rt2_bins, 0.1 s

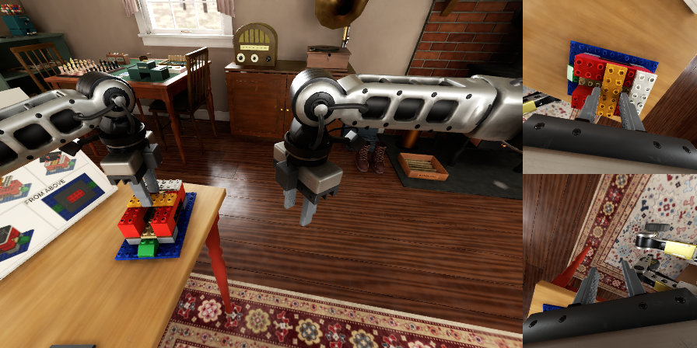R 369 -166 108, 0 0 -100, -97 -25 0, 38. L 511 111 93, 0 0 -100, 97 -23 0, 33. Base. Camera 123 -24 409, 76 -22 -62, -28 -96 0

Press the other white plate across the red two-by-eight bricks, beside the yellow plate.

0 128 128 131 128 128 128 166 128 128 132 128 128 128 179 128 128 128
